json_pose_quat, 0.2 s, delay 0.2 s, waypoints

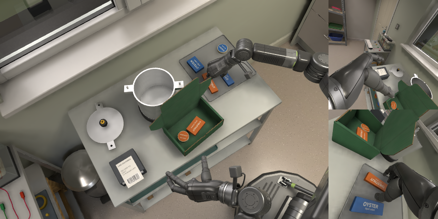R 658 -254 67, 15 -7 -99, 56 83 2, 42, tips 15 8 125, 14 85 126, 6 44 74, -10 40 66, -22 39 59. L 486 219 412, 74 -38 -56, -48 -88 -3, 96, tips 15 12 123, 24 -105 124, 6 -106 125, -10 -40 67, -21 -39 59. Base. Camera 366 349 1294, 30 -26 -92, -81 -58 -10
{"right": {"position": [0.658, -0.254, 0.067], "rotation": [0.081, 0.292, 0.953, -0.012], "gripper": 0.042, "thumb": [0.015, 0.008, 0.125], "index": [0.014, 0.085, 0.126], "middle": [0.006, 0.044, 0.074], "ring": [-0.010, 0.040, 0.066], "little": [-0.022, 0.039, 0.059]}, "left": {"position": [0.486, 0.219, 0.412], "rotation": [0.104, 0.854, -0.223, 0.458], "gripper": 0.096, "thumb": [0.015, 0.012, 0.123], "index": [0.024, -0.105, 0.124], "middle": [0.006, -0.106, 0.125], "ring": [-0.010, -0.040, 0.067], "little": [-0.021, -0.039, 0.059]}, "base": [0.000, 0.000, 0.000]}

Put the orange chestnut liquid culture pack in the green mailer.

{"right": {"position": [0.673, -0.245, 0.058], "rotation": [0.096, 0.269, 0.958, -0.026], "ring": [-0.010, 0.039, 0.065], "little": [-0.021, 0.039, 0.059]}, "left": {"position": [0.485, 0.219, 0.412], "index": [0.023, -0.106, 0.124], "middle": [0.005, -0.106, 0.125], "ring": [-0.010, -0.041, 0.066]}}
